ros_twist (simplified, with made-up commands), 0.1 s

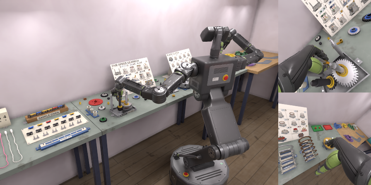R 455 -430 324, 10 15 -98, 86 -51 1, 96, tips 15 -12 123, 21 106 124, 4 106 125, -13 107 122, -28 104 102. L 226 659 84, 3 -4 -100, -99 -13 -3, 10, tips 15 -33 124, 24 -57 125, 6 -59 125, -10 -43 56, -22 -41 51. Base. Camera -1106 957 769, 86 -30 -42, -33 -94 -1

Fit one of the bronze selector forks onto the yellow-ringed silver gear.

right_twist: {linear: {x: 0.000, y: 0.000, z: 0.000}, angular: {x: 0.00, y: 0.00, z: 0.00}}
right_gripper: {position: 0.096}
right_thumb: {thumb_x: 0.000, thumb_y: 0.000, thumb_z: 0.000}
right_index: {index_x: 0.000, index_y: 0.000, index_z: 0.000}
right_middle: {middle_x: 0.000, middle_y: 0.000, middle_z: 0.000}
right_ring: {ring_x: 0.000, ring_y: 0.000, ring_z: 0.000}
right_little: {little_x: 0.000, little_y: 0.000, little_z: 0.000}
left_twist: {linear: {x: 0.000, y: 0.000, z: -0.030}, angular: {x: 0.00, y: 0.00, z: 0.00}}
left_gripper: {position: 0.000}
left_thumb: {thumb_x: 0.000, thumb_y: 0.000, thumb_z: 0.000}
left_index: {index_x: 0.000, index_y: 0.000, index_z: 0.000}
left_middle: {middle_x: 0.000, middle_y: 0.000, middle_z: 0.000}
left_ring: {ring_x: 0.000, ring_y: 0.000, ring_z: 0.000}
left_little: {little_x: 0.000, little_y: 0.000, little_z: 0.000}
cmd_vel: {linear: {x: 0.000, y: 0.000}, angular: {z: 0.00}}
